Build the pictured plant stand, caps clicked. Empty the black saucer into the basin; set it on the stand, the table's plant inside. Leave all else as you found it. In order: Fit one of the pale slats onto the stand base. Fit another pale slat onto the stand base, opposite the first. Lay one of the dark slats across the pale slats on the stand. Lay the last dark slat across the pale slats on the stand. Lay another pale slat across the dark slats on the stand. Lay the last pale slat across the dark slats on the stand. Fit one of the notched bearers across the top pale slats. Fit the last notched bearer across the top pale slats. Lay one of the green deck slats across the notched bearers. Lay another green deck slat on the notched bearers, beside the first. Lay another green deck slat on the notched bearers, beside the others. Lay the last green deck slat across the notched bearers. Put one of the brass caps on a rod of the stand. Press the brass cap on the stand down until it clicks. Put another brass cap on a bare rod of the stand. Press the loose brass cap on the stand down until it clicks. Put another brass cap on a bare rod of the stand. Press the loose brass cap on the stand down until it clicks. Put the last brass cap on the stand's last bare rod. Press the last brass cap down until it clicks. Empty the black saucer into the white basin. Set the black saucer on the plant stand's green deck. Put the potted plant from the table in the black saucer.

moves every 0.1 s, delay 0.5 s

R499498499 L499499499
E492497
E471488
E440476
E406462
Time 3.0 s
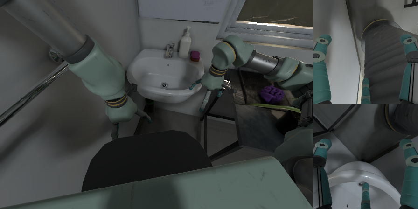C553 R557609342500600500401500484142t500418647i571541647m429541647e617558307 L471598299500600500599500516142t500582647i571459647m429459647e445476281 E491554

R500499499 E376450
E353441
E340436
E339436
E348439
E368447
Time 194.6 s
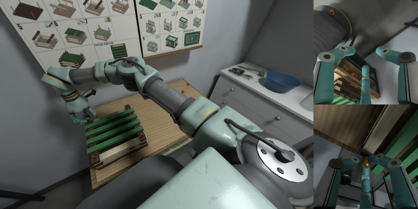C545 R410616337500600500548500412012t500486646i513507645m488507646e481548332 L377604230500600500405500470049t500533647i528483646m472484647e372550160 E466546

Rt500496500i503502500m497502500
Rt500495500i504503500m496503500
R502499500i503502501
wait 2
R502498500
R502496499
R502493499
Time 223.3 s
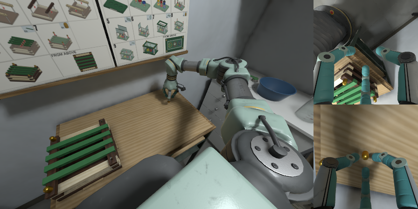C545 R521631396500600500406500467031t500476647i520511646m479512646e572557350 L377604230500600500405500470049t500533647i528483646m472484647e371550159 E466546

R500508499
hold
hold
hold
Rt500504500i497498500m504498500
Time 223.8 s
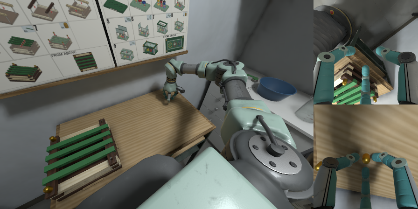C545 R521636396500600500405500468031t500476647i520511646m479512646e571560350 L377604230500600500405500470049t500533647i528483646m472484647e371550159 E466546

Rt500509500i493496500m507496500
Rt500506498i492496497m508496497
Rt500503500i498499500m502499500
Rt500504500i496498500m504498500
Rt500503499i496498499m503498499
Rt500512494i485491491m515492492
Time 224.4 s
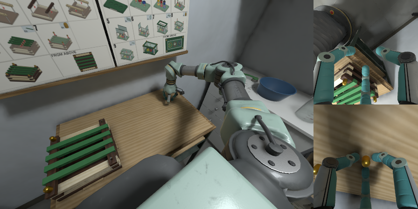C545 R520639396500600500405500468030t500477647i520511647m480511646e571561350 L377604230500600500405500470049t500533647i528483646m472484647e371550159 E466546

Rt500514492i481489488m518490488
R501497499i483490489m517491489
R500489498t500513493i482489489m517490489
R496480496t500514493i481489488m518490489
R483475487t500515492i480488487m519489488
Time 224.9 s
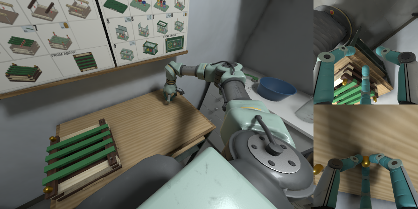C545 R520639396500600500405500468016t500484647i514508647m486508646e571561350 L377604230500600500405500470049t500533647i528483646m472484647e371550159 E466546

R468475478m520489487
R454478469t500516491i480488486
R448480465i479487486
R446482464i479487485m521489486
R446484463t500517491i478487485
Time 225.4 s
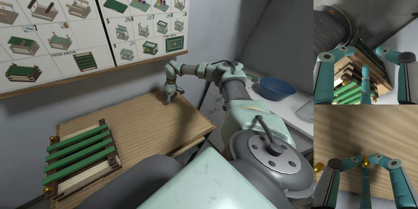C545 R520636396500600501405500468012t500486645i512507645m487507645e571560350 L377604230500600500405500470049t500533647i528483646m472484647e371550159 E466546

R446484464t500517490i478486484m522488485
R446484464t500518490i477486484m523488485
R446484464499500501500i477486483m523487484
R446484464t500519489i476485482
R446484464m524487483e452493503
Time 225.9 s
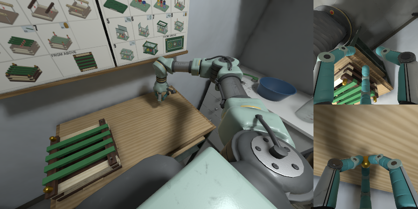C545 R503627385500600501405501468012t500486645i512507645m488507645e565556352 L377604230500600500405500470049t500533647i528483646m472484647e371550159 E466546

R446484464i475485482
R447484463
R447484463
R447484464
R447484464
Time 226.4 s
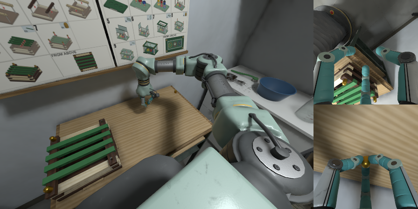C545 R480621370500600500405500468012t500486645i512507645m488506645e549555355 L377604230500600500405500470049t500533647i528483646m472484647e371550159 E466546

R447484465
R447484464
R448486465
R452490467
R463497474
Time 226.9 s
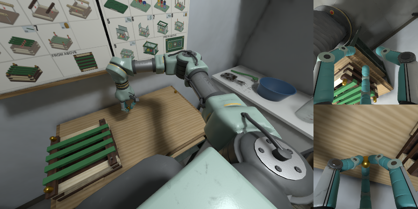C545 R457615355500600500405500468012t500486645i512507645m488506645e528552354 L377604230500600500405500470049t500533647i528483646m472484647e371550159 E466546

R476503483
R489504491
hold
hold
hold
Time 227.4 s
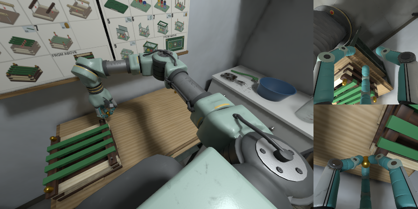C545 R434610340500600500405500468012t500486645i512507645m488506645e505549348 L377604230500600500405500470049t500533647i528483646m472484647e371550159 E466546

hold
hold
R501500500
R502502500
R503504500
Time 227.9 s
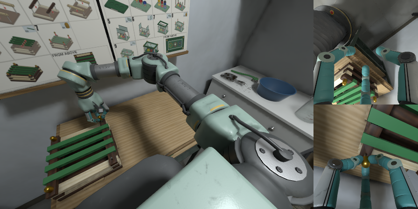C545 R428611336500600500405500468012t500486645i512507645m488506645e498550344 L377604230500600500405500470049t500533647i528483646m472484647e371550160 E466546

R503505500
R503505500
R502505500
R502505500
R501505499
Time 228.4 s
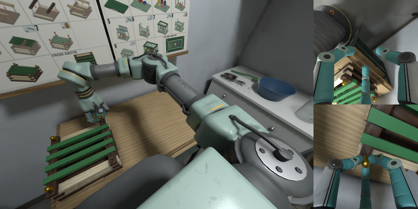C545 R428611336500600500405500468012t500486645i512507645m488506645e498550344 L377604230500600500405501470049t500533647i528483646m472484647e371550159 E466546

R501505499
R502506499
R502504499
R502502499
hold
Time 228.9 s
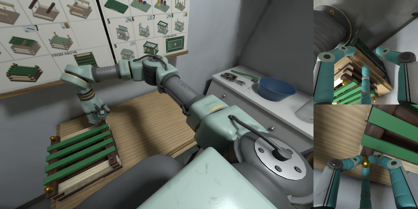C545 R428614336500600500405500468012t500486645i512507645m488506645e499552345 L377604230500600500405500470049t500533647i528483646m472484647e371550159 E466546

hold
hold
Rt500510495i487492492m513494493
Rt500499500i499500500m501500500
Rt500498500i501501500m499501500
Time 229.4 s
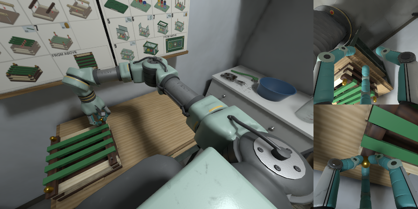C545 R428616336500600500405500468012t500486645i512507645m488506645e498554344 L377604230500600500405500470049t500533647i528483646m472484647e371550159 E466546

Rt500498500i502501500m498501500
Rt500498500i502501500m498501500
Rt500498500i502501500
hold
Ri502501500m499501500
Rt500498500i502501500m498502500
Rt500497501i503501501m497502501
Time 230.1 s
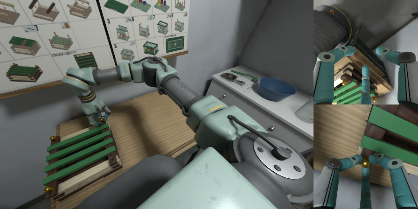C545 R428616336500600500405500468017t500483646i514508646m486508645e498554345 L377604230500600500405500470049t500533647i528483646m472484647e371550159 E466546

R501498500i502501501
R501495500i502501501m498501501
R501492500
R502487499
R502488499
R502491499t500499500
hold
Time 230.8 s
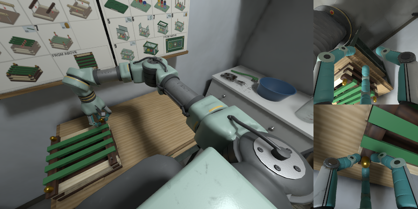C545 R428616336500600500405500468026t500479646i518510646m482510646e498554345 L377604230500600500405500470049t500533647i528483646m472484647e371550159 E466546

hold
hold
hold
hold
R502499500
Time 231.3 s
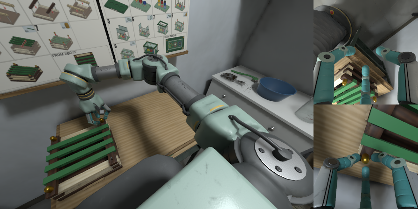C545 R428613336500600500405500468027t500478646i519511647m481510646e498551345 L377604230500600500405500470049t500533647i528483646m472484647e371550160 E466546

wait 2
R503493501t500505500i496498500m504498500
R503488501
R503486501t500505500i495498500m504498500
R502490500t500505500i495497500m504498500
Rt500505500i495497500m504498500
Rt500505500i495497500m504498500
Rt500505500i495497500m504497500
R502500499t500505500i495497500m504497500
R502502499t500505500i495497500m504497500
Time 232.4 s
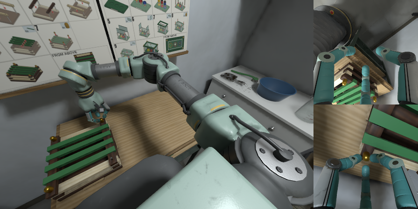C545 R428610336500600500405500468019t500483646i515509647m485509646e499549345 L377604230500600500405500470049t500533647i528483646m472484647e371550159 E466546

R502505499t500505500i495497500m505498500
R502508500t500505500m505498500
R501511500t500502499i497498498m502499499
R502513500t500505497i493495496m506496496
R502516501t500506497i493495496
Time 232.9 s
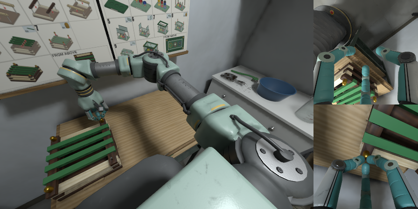C545 R428609336500600500405500468005t500490647i509505647m490506647e499549345 L377604230500600500405500470049t500533647i528483646m472484647e371550159 E466546

R502515502i493496497m507497497
R503515502t500508497i490495496m510496496
Rt500508496m510496495
hold
hold
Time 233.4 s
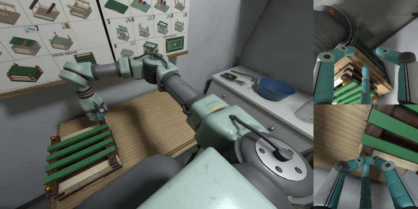C545 R428611336499600500405499468000t500492647i506503647m492504647e498551345 L377604230500600500405500470049t500533647i528483646m472484647e371550160 E466546

hold
R503510502t500506497i493496497m508497496
R503504502t500497498i502502499m500501498
R504496503t500488499i511507500m491506499
R508487505501498499500t500488499i515509500m488508499
R521483514501492499500t500487501i516509502
R535485524502484498500i509505501
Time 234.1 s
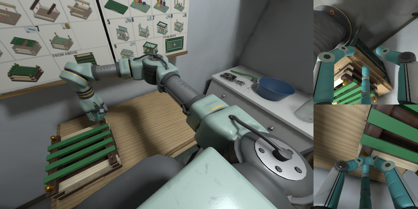C545 R427612337499600500405499468000t500492647i505502646m491503647e498551346 L377604231500600500405500470049t500533647i528483646m472484647e370550161 E466546

R548494534502478497500i503502501
R553501539502476497500t500499500
R554507541503475497500
R553509541503476498500
R553511540504476498500
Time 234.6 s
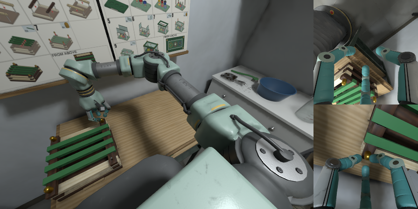C545 R430609338500600500406500465024t500480646i518510646m482510646e501548345 L377604230501600500405501470049t500533647i528483646m472484647e372550159 E466546

R553510540504476498500
R554510540504476498500
R554510540504476499500
R554511540504476499500
R554511540504476499500
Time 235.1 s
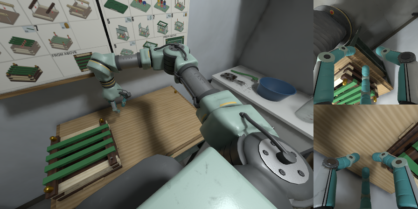C545 R450610354503600504423505436031t500477647i521512647m479512646e519545352 L377604230500600500405500470049t500533647i528483646m472484647e371550159 E466546

R554511540504475498500
R554510540504475498500
R554511540504476498500
R553511540504476499500
R554511540504476499500
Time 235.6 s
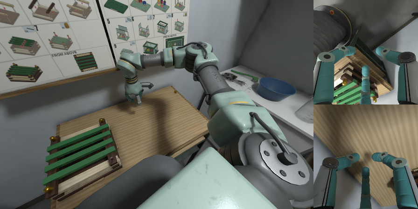C545 R472615371502599511449510414031t500477647i521512647m479512646e540545355 L377604230500600500405501470049t500533647i528483646m472484647e371550159 E466546

R554511540504476499500
R554510541505476499500
R553510540505476499500
R553510540505476498500
R553511540504476498500
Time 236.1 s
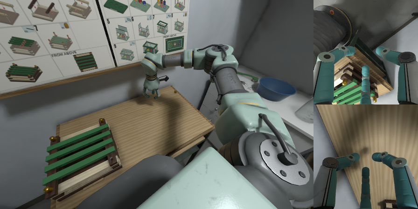C545 R494620388500599516482516403031t500477647i521512647m479512646e559547353 L377604230500600500405500470049t500533647i528483646m472484647e371550159 E466546

R552511539504476498500
R549511537504477499500
R540509530504481500500
R529507521503486500500
R517504511
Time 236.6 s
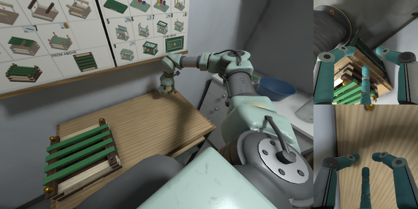C545 R515624405495598521517522404031t500477647i521512647m479512646e572550350 L377604230500600500405500470049t500533647i528483646m472484647e371550159 E466546

hold
hold
hold
hold
hold
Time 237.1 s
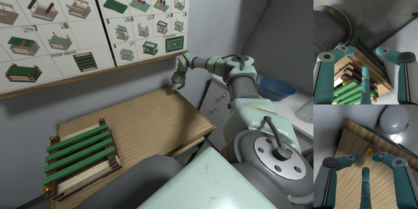C545 R534629420489597523545526414031t500477647i521512647m479512646e576555348 L377604230500600500405500470049t500533647i528483646m472484647e371550159 E466546

hold
R499498498
hold
hold
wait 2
R500505499500499501500
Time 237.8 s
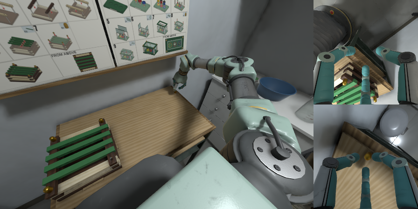C545 R536630421489596524547526416031t500477647i521512647m479512646e577555348 L377604230500600500405500470049t500533647i528483646m472484647e371550159 E466546

R500511499500499502500
R500516499
R500517499
R500515499
R500513499
R500508499
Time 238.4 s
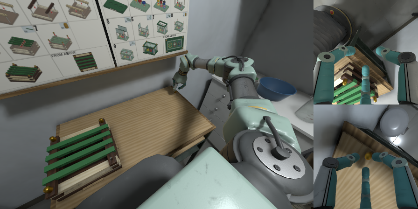C545 R535631421488596524547526416031t500477647i521512647m479512646e577555348 L377604230500600500405500470049t500533647i528483646m472484647e371550159 E466546

hold
hold
hold
Rt500505500i496498500m503498500
Ri491495500m509495501
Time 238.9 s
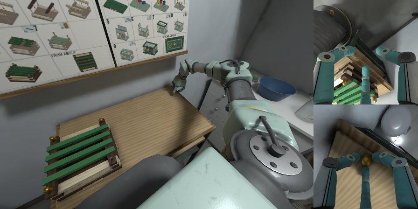C545 R535638421487596523547527416031t500477647i521512647m479512646e575559348 L377604230500600500405500470049t500533647i528483646m472484647e371550159 E466546

Rt500505500i495497500
Rt500505500i499499499m505498500
Rt500505500m504498499
Rt500503498i492496497m506497497
Rt500506496i486492494m511493494
hold
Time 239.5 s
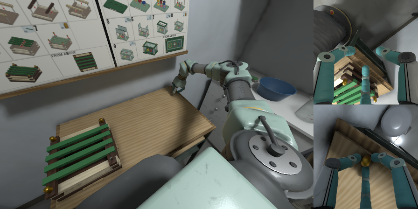C545 R535638421487596523547527416023t500481647i518510648m484509647e575560348 L377604230500600500405500470049t500533647i528483646m472484647e371550159 E466546

R500497499t500508496i488494494m512493493
R500488497t500511495i486493493m515492491e499493502
R497479493t500512494i484492491m516491490e504485499
R487474478i484491491e512482496
R477476461499500500500
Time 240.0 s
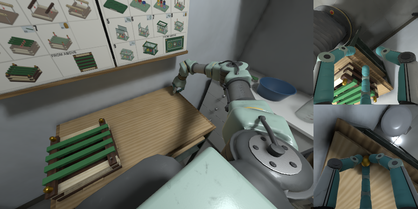C545 R535638421487596523547527416014t500484646i514508646m488507646e575560348 L377604230500600500405500470049t500533647i528483646m472484647e371550159 E466546

R469481447
R465485441
R464487440t500512494i483490490m517490489
R463487440t500511494i484491491m516490490
R463487440
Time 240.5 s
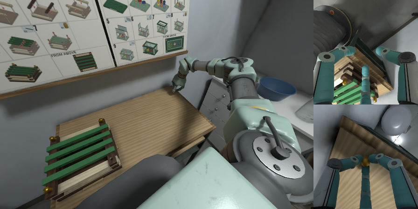C545 R533633418487596524547527416013t500485645i514507646m489506646e577556347 L377604229500600500405500470049t500533647i528483646m472484647e371550159 E466546

R463487439
R464487439499500500500e487491506
R464487439t500512494i484491490
R464488440
R464488440i483490490
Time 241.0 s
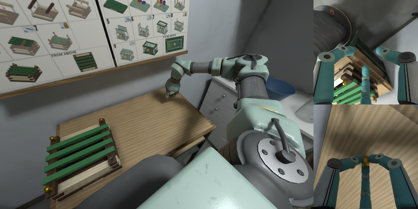C545 R518627394487596523547526416013t500485645i513507646m488506646e584551345 L377604230500600500405500470049t500533647i528483646m472484647e371550159 E466546

R463488440
R464487440499500500500
R464488440
R464487440
R464488440e438491512
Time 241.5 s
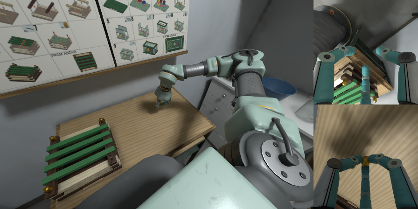C545 R503622369487597523547526416013t500485645i513507646m488506646e579548347 L377604230500600500405500470049t500533647i528483646m472484647e371550159 E466546

R464488440499500500500e433490509
R464488440
R464488440
R464487440
R465488440499500500500
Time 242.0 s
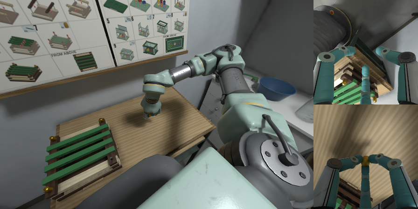C545 R487617344487597522547526416013t500485645i513507646m488506646e562546353 L377604230500600500405500470049t500533647i528483646m472484647e371550159 E466546

R465488440
R465489441
R465490442
R467493445
R475499456499500500500
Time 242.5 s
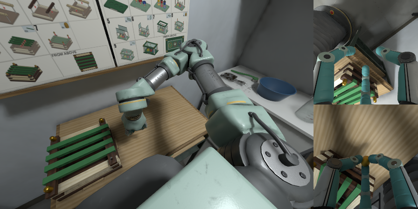C545 R472612319488597522547525415013t500485645i513507646m488506646e532542354 L377604230500600500405500470049t500533647i528483646m472484647e371550159 E466546

R484504470
R493505485
hold
hold
Rt499512494i483489489m516490490
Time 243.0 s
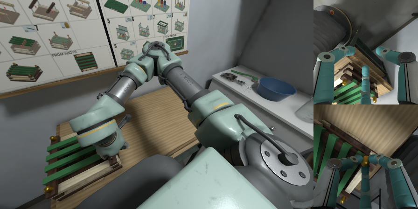C545 R457609295488597521547525415013t500485645i513507646m488506646e500541345 L377604230500600500405500470049t500533647i528483646m472484647e371550160 E466546

Rt499512494
R501499499t499512495
Rt499512495
Rt499512494m516490490
R503499500t499513494i484490490
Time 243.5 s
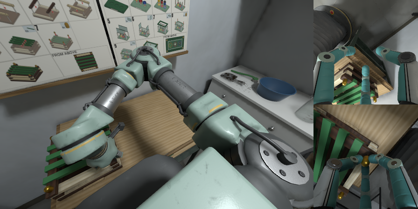C545 R454610290488597521547524415013t500485645i513507646m488506646e491543340 L377604230500600500405500470049t500533647i528483646m472484647e371550160 E466546

R503499501t499512494i485490491m515491491
Rt499512494
R502499500t499512494i485491491
Rt499512494
Rt499512494i486491491
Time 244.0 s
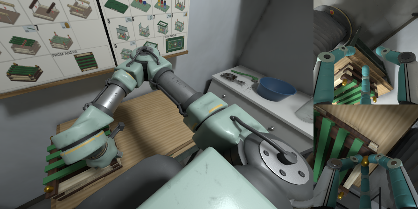C545 R454610290488597521547524415013t500484646i513506645m488505646e491543340 L377604230500600500405501470049t500533647i528483646m472484647e371550160 E466546

Rt499512494
R501500499t499512494
R501502499t498512494
R501505499t498512494i486491492
R501506499t498512494
R501506499t498512494
R501506499t498512494
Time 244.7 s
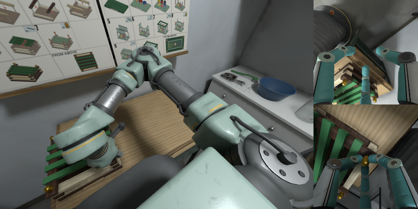C545 R454611290488597521547524415013t500484646i513506645m488505646e491543340 L377604230500600500405500470049t500533647i528483646m472484647e371550160 E466546

R501506499t498512494
R501506499t498512494
R501505499t498513494i485491491m515491491
R501503499t498512494i486492491
Rt498513494i484491491
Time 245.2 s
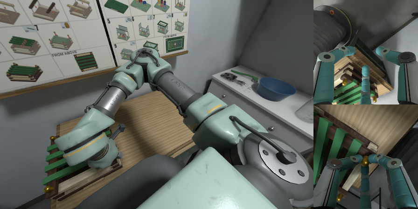C545 R454613290488597521547524415013t500484646i513506646m488505646e491545340 L377604230500600500405500470049t500533647i528483646m472484647e371550160 E466546

Rt498512494i486492492m514491492
Rt498514493i483491490m516490490
Rt498515492i481490488m518489488
Rt499512494i485492491m515491491
Rt500504498i495497497m505497497
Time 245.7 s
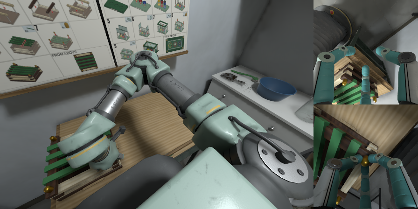C545 R454615289488597521547524415013t500484646i514506646m488505646e490547339 L377604230500600500405500470049t500533647i528483646m472484647e371550160 E466546

Rt500499500i501500500m499500500
Rt500498500i502501500m498501500
Rt500497500i503502500m497502500
Rt500496500i503502500m496502500
Rt500494500i504504500m493505500
